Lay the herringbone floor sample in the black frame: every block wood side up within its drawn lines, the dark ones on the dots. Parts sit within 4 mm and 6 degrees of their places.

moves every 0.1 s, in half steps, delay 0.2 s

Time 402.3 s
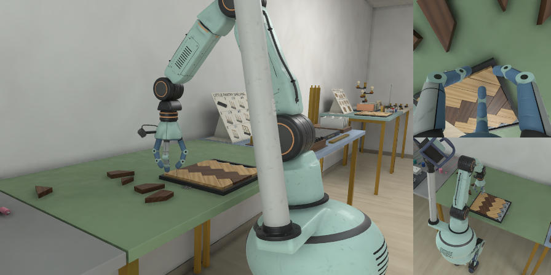C510 R466571513500600500513500599046t500469646i527515646m473515646e520449479

R407504474499570502500
R415510477499564502500
R432514482499550502500
R458514488499532502500
R478512495499518502500
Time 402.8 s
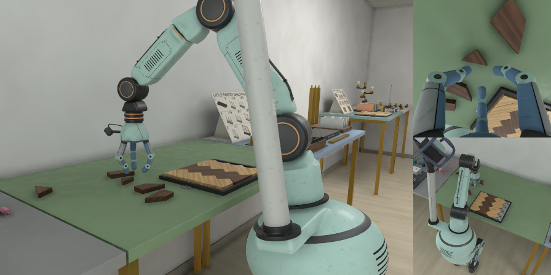C510 R441572507501600500571499570046t500469646i527515646m473515646e505457482

R492506498
hold
hold
hold
hold
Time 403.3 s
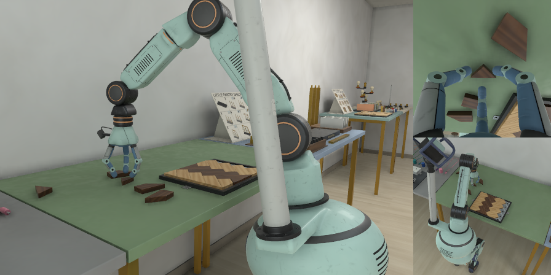C510 R434574505500600500582500557046t500469646i527515646m473515646e500460482

R502504501t500505500i496498500m504498500
R503510503500502500500
R503516503i496498500m504498500
R501518503t500501500i499499500m501500500
R502516501t500504499i495497498m505497498
R502514501t500504500i496498500m504498500
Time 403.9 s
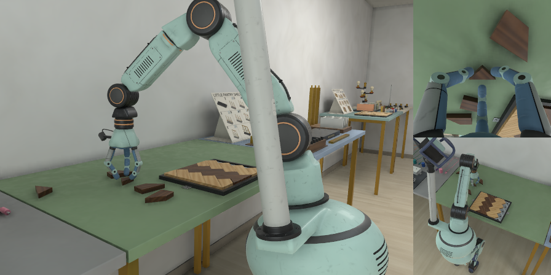C510 R435576505500600500582500557037t500474646i523513646m477513646e499460482

R500510500t500504500
Rt500503501i498499501m502499501
R500502500t500504500i497498500m503498500
Rt500504500i496497500m504498500
Rt500505500i496497500m504498500
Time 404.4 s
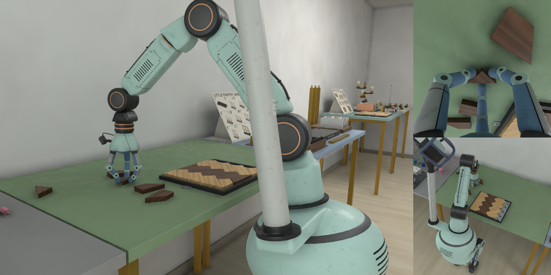C510 R435579505500600500582500557028t500479647i519511646m481511646e498461483

Rt500505500i496498500m504498500
Rt500502499i497498499m503498499
Rt500505497i493496496m507496496
Rt500508495i489494493m511493493
R500498500t500508496i490494494m510494494
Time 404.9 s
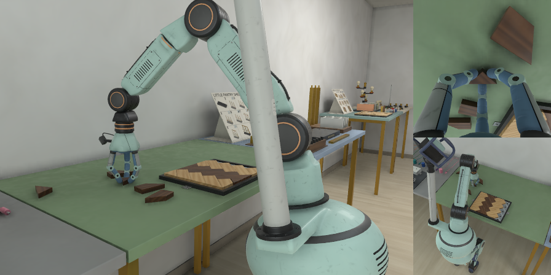C510 R435579505500600500582500557022t500482647i516510647m483510647e498461483

R500490500i490495495
R500478500
R506468502
R517466507500502500500
R544472521
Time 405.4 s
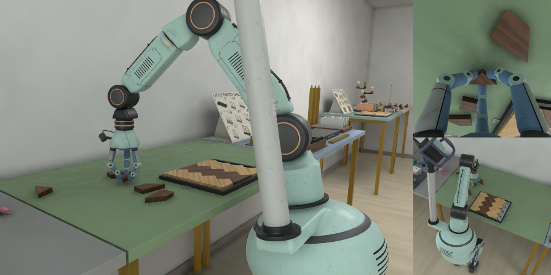C510 R435576505500600500582500557020t500483646i515509646m484509646e499460483

R572484532500504500500
R594494541500506500500
R607498547501506498500
R615500548501506498500
R619500547501506498500
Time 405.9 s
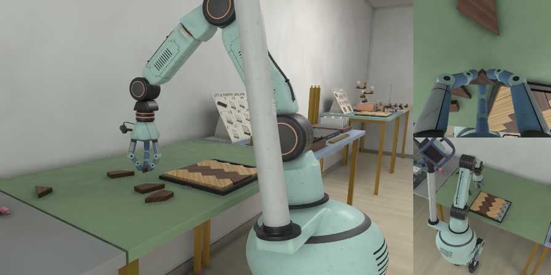C510 R453571513499600500584501554020t500483646i515509646m484509646e510454482

R619500547501506498500
R618500545501506498500
R619500541501506498500
R624500538501506498500
R626500534501506498500
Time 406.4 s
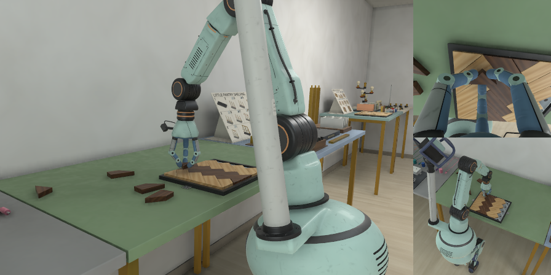C510 R481571524499600500587501549020t500483646i515509646m484509646e525448480

R623500529501506498500
R626500526501506496500
R625500524501506496500
R628502520501506498500
R625502515499506497500
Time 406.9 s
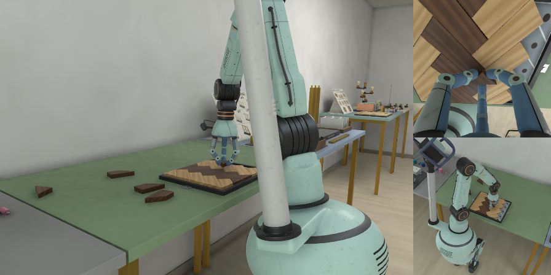C510 R518571533499600500590501544020t500483646i515509646m484509646e533445476

R610504512499504496500
R591506511501504496500
R561506507
R530506504
R512504502499500497500
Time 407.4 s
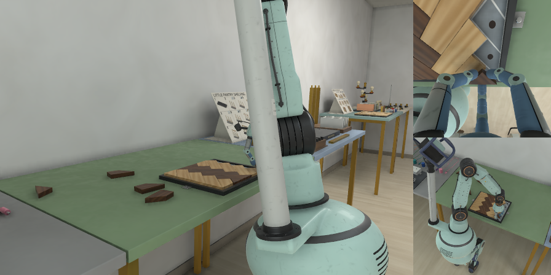C510 R547572537499600500592501539020t500483646i515509646m484509646e536445479

Ri491496496
hold
hold
hold
R497502501
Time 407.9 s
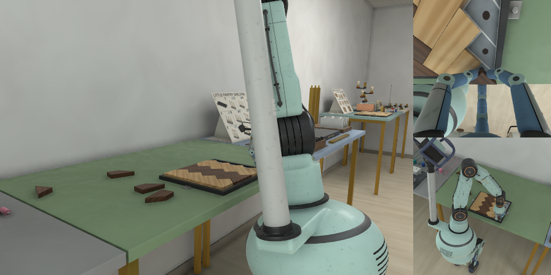C510 R550572537500600500592500539020t500483646i515509646m484509646e536445481

R497504501500498500500
R497508501
R497510501500498500500
R497508501
hold
R500502500
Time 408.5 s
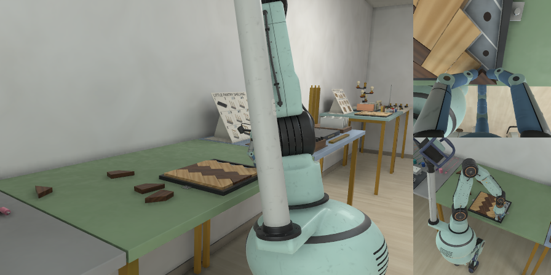C510 R549574537500600500591500540020t500483646i515509646m484509646e536446482

hold
R500502500
R498500499
R496500499
R498500499499500502500
R500502500498500506500
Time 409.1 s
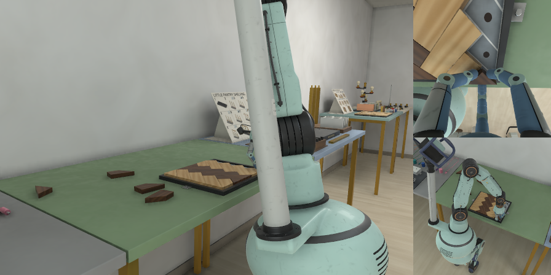C510 R549575537500600500591500540020t500483646i515509646m484509646e536446483

R502502501499500510500
R504502501497500516500
R506504500498500520500
R506504502497500522500
R504504499498500520500
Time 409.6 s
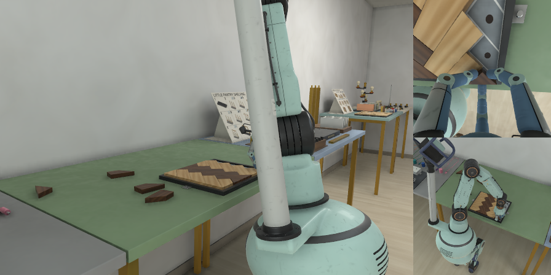C510 R549575537490600498591510540020t500483646i515509646m484509646e537446485

R504502501498500514500
Rt500505498i493497497m508495497
R500500500499500502500t500502499i497499499m503498499
Rt500499500i501501500m499501500
Rt500497500i502501500m498501500
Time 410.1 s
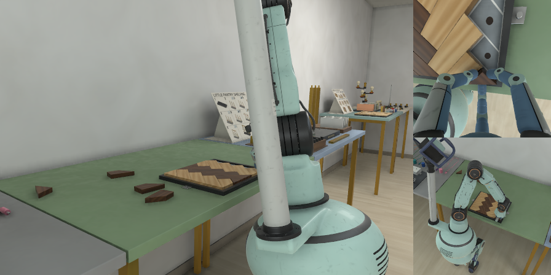C510 R549576537478597496589522540020t500483646i515509646m484509646e540447490

Ri502501500
hold
Rt500499500
R501500498t500499500i501500500
R501500496t500498500
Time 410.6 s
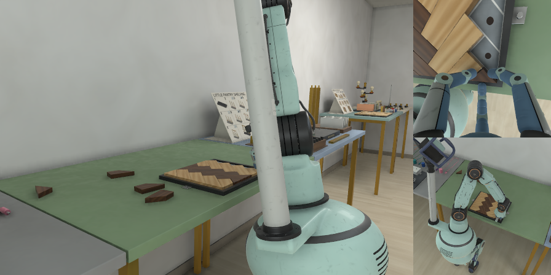C510 R549576537478597496589522540026t500480646i518510646m482511646e540447490

R501500496i501501500
R499498496m499501500
hold
R501500498
Ri501500500
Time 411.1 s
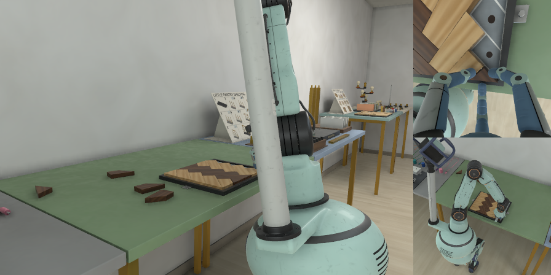C510 R549575536478597496589522540028t500478646i519511646m481511646e540447489

hold
Rt500493500i506503500m494503500
R499492504t500481500i516509500m484509500
R498484506t500481500i517510500m483510500
R489480503501500498500t500486500
R473480498501498496500
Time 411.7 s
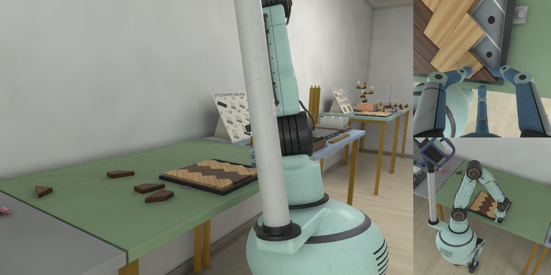C510 R549575536478597496589522540041t500471646i524514646m476514646e540447489

R441486494502496492500
R409496489502496488500
R382498481503496484500
R373498471506494483500
R368498459505492485500
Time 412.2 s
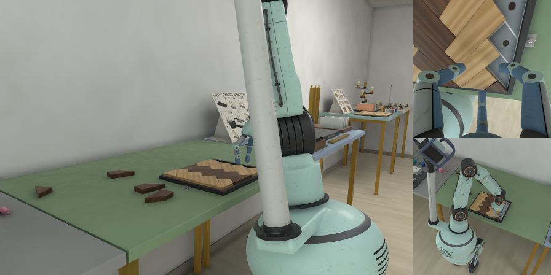C510 R537571536484599497589515542070t500457646i537521646m463522646e536445480

R375500451502494488500
R381500438501494492500
R385500427499494496500
R391500416501494498500
R399500408498494499500
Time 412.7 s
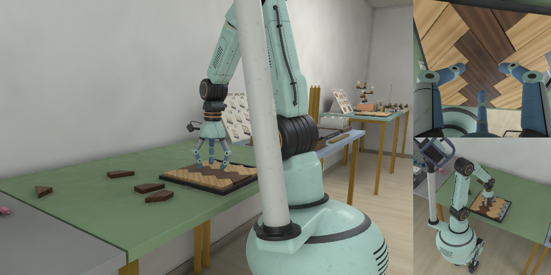C510 R501571522500600500587500549070t500457646i537522646m463522646e533444473

R413500400497494501500
R419500392496494501500
R432502385496494501500
R441504382496494499500
R454508390496494499500
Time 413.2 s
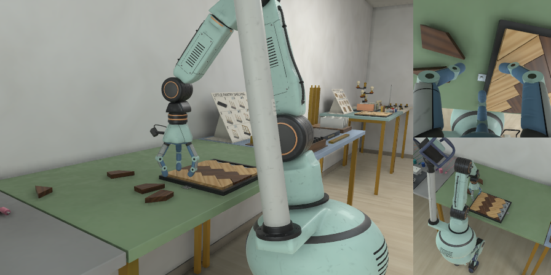C510 R476571496502600500584498554070t500457646i537522646m463522646e530445472

R465514407496494499500
R478516438
R490516467
hold
R501504498
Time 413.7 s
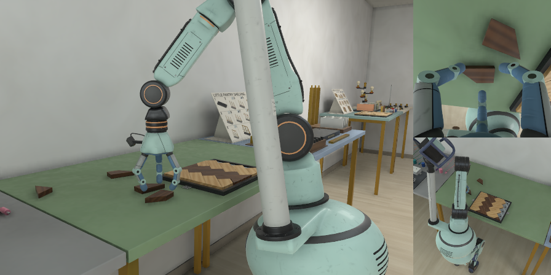C510 R466573472503600500582498557070t500457646i537522646m463522646e523446471

hold
R500500500
hold
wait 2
R501504498
R501510498
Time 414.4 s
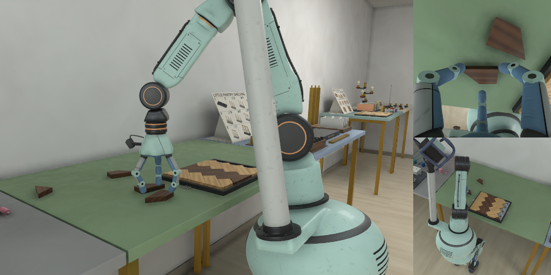C510 R466574472503600499582498557070t500457646i537522646m463522646e522447471

R501516498
R500518500
R502516501
R500514500
R500510500t500504500i495497500m505497500
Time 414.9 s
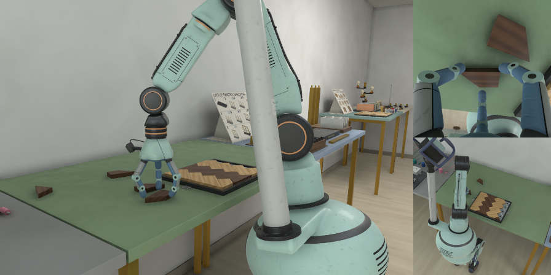C510 R466578471503600499582498557070t500457646i537522646m463522646e519448471

Ri496498500m504498500
R500502500t500505500i496498500m504497500
Rt500504500i496498500m504497500
Rt500504500i496498500m504497500
Rt500504500i496498500m504498500
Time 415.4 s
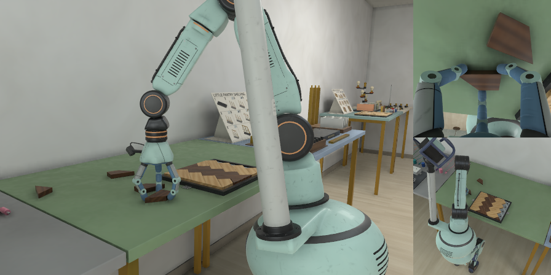C510 R466580471503600499582498557062t500461646i533520646m467519647e517448471

Rt500504500i501500500m500501500
Rt500505500
Rt500500501i499500500m501499500
Rt500502499i494497499m507495498
Rt500504499i490494498m511492497
R500498500t500508497i488494497m513493496
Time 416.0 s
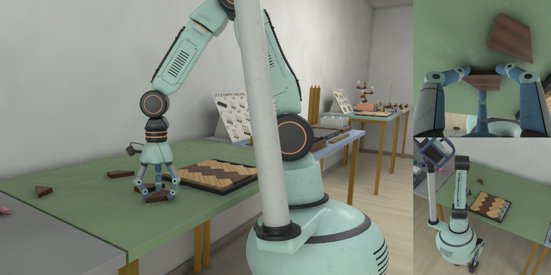C510 R466580471503600499582498557057t500466647i532518646m467520647e517448471

R500488500i490496497
R502476501498498499500t500509497m514492496
R504466506500496500500t500507498i492501498m513491496
R507462517500490500500
R519472540499476502500i492502499m513490496
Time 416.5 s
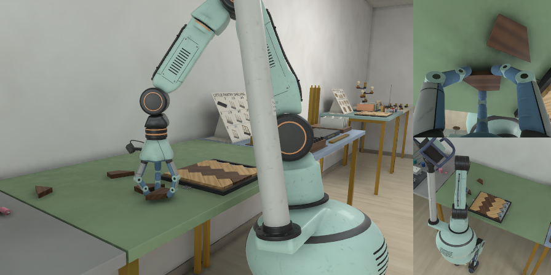C510 R466577471503600498582498558049t500469645i527512645m469519646e520447471

R532486563499460502500
R546494584501446503500
R554498593501440503500
R561500598501436503500
R563502596504434501500t500505499i492502498m513490496
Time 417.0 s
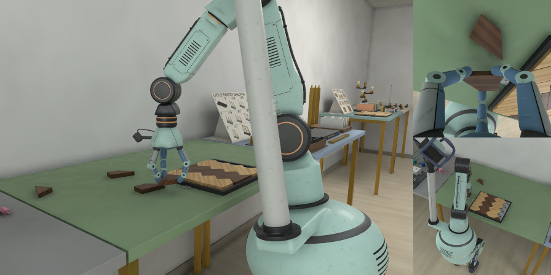C510 R473571484501600498562500578048t500470645i526513646m468518647e529445471

R568500594504434501500
R574500589503434499500
R582500585503434499500
R582502579503434499500i493497498m515492496
R588502573503434497500
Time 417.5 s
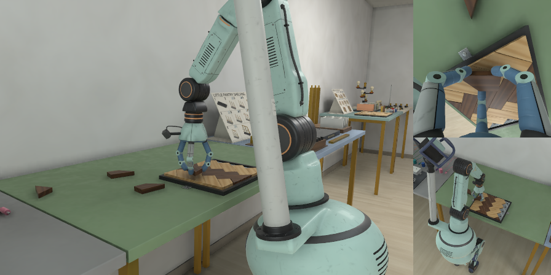C510 R491571510499600499506501600048t500470646i525513645m467518647e534444471

R593502570503434497500
R599500566505434497500
R599500557505436497500i492501498
R601502552503436497500
R602502550503436497500
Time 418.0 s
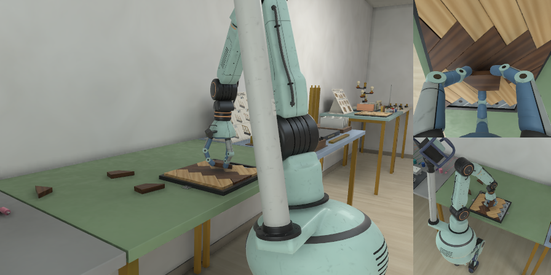C510 R515571529499600500447499584047t500470646i526511645m468518647e533444473

R593504543503442497500
R579508534504452495500i492502498m513490496
R550510520503468497500
R526508511503482497500
R510504503
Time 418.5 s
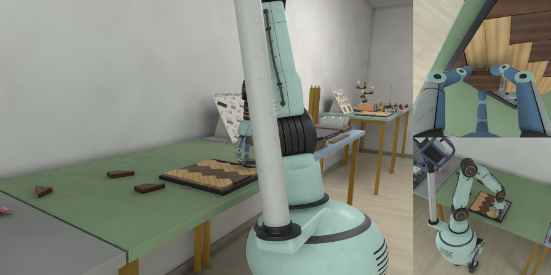C510 R540572541499600503410498545047t500470646i525511645m468518647e535445481

R504502501
hold
hold
hold
R501502498
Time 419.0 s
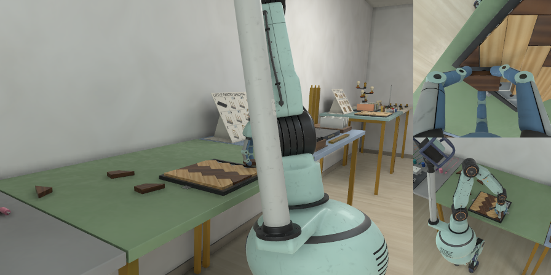C510 R544573543500600504407498537047t500470646i525512645m467518647e535446483

R501504498499500502500
R501508498i492502498
R501508498499500502500
R500506500
R500502500
hold
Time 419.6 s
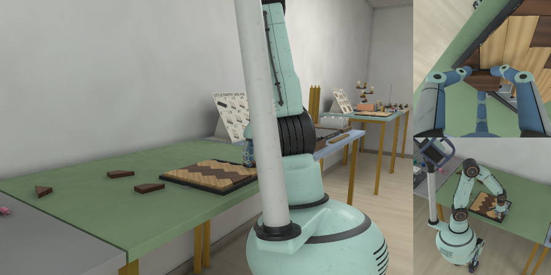C510 R544574542498600503407497537047t500470646i524512645m467518647e535446484

hold
R498500499
R499500497
R499500496
R497500495
R498500499496500499500i492503498
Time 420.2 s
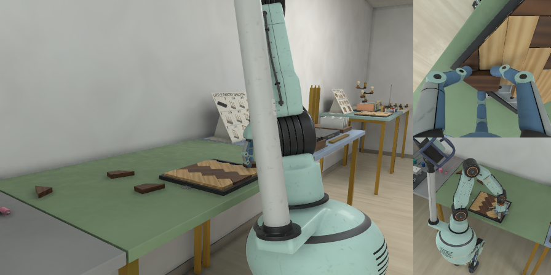C510 R543574542498600503407497537047t500470646i524512645m467518647e535446484

R499500502492500499500
R499502504488500498500i494498498m515493495
R499502504486500498500
R499502504486500498500
R501502504488500498500
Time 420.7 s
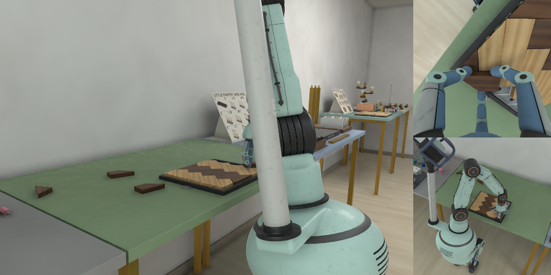C510 R543575542499600498407500537047t500470646i524512645m467518647e535447486

R501502503490500499500t500505498i492501498m513491496
R500502500t500504499i494500499m510493498
Rt500501500i498500500m503498500
Rt500499500i501500500m499501500
Rt500497500i503502500m498502499
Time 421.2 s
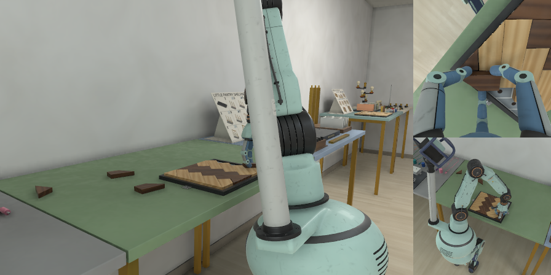C510 R543575542501599488407505537047t500470645i525510645m468519647e535449492

Rt500495500i505503500m496502499
Rt500489500i510509501m494503499
Rt500492501m496502500
Rt500494501i506507501m500499500
Rm502499500
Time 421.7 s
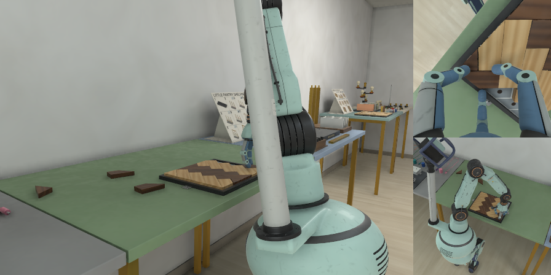C510 R543575542501599488407505537058t500464646i530513645m464521647e535449492

R501500498
R501498496
R500498494
hold
R501500498
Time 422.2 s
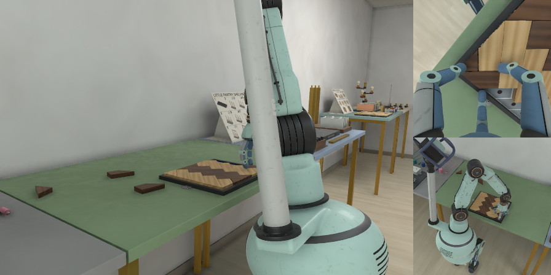C510 R543575542500599488407505537067t500459647i536520646m463521647e535449491

hold
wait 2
R499492502t500498500i502502500m499500500
R497484503
R488480498500498500500t500499500
R473482491502494501500
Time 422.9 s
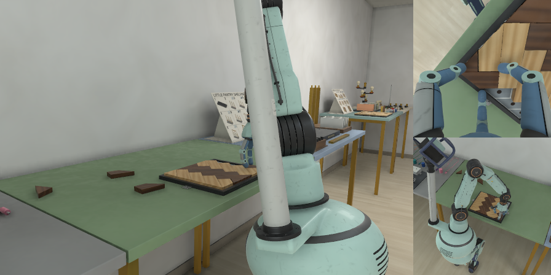C510 R543574541501599488407505537068t500458647i536520646m463521647e535448490

R443488475504488501500
R412494459506484502500
R390498445508480502500
R383500439509476505500
R380500436509474505500
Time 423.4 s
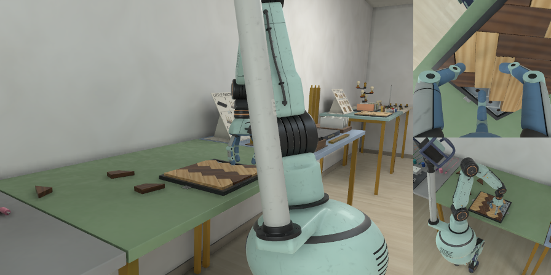C510 R531570537501600491405504530070t500457647i537522646m463521646e533446482

R381500434507476504500
R380500430505476504500
R382500424503476503500
R386498423501476504500
R389500420501476504500
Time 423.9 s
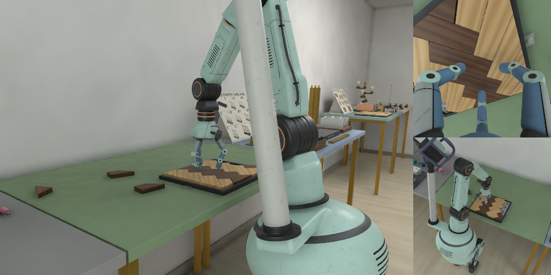C510 R496570517501600500400501505070t500457647i537522646m463521646e533444472

R391502416501476504500
R393502415501476504500
R405508423499478504500
R417516433499480504500
R447518457499488502500
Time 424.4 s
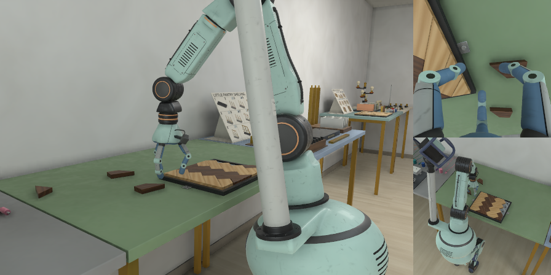C510 R467570496499600502401499483070t500457647i538522646m463521646e526446473

R471514478499494502500
R490508492
hold
hold
R500500500
